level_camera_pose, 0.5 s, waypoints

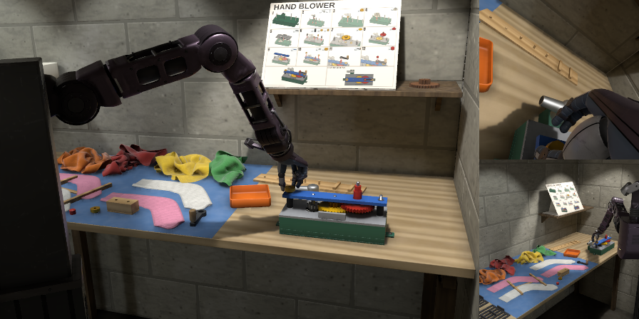R 121 467 1264, -1 100 0, 68 0 73, 31, tips 21 22 103, 20 66 105, 5 66 105, -8 34 55, -17 33 50. Base. Camera 579, -1 29 96, 100 4 0
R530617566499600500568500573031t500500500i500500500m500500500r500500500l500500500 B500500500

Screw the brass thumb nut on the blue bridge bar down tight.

R529617563500600500568500574010t476510495
